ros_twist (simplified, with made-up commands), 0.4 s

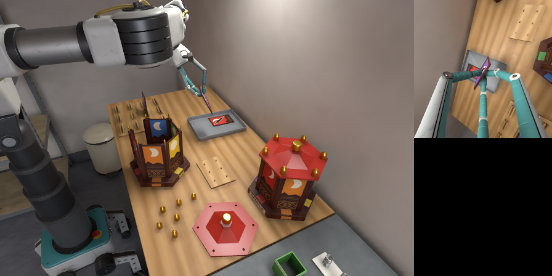R 645 -81 222, 45 -16 -88, -83 29 -47, 2, tips 0 -8 200, 4 5 200, -6 5 199. Camera 254 -837 674, 38 68 -63, 88 -48 1

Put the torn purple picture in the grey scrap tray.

twist: {linear: {x: 0.151, y: 0.021, z: -0.160}, angular: {x: -0.07, y: -0.29, z: 0.39}}
gripper: {position: 0.000}
thumb: {thumb_x: 0.000, thumb_y: 0.000, thumb_z: 0.000}
index: {index_x: 0.000, index_y: 0.000, index_z: 0.000}
middle: {middle_x: 0.000, middle_y: 0.000, middle_z: 0.000}
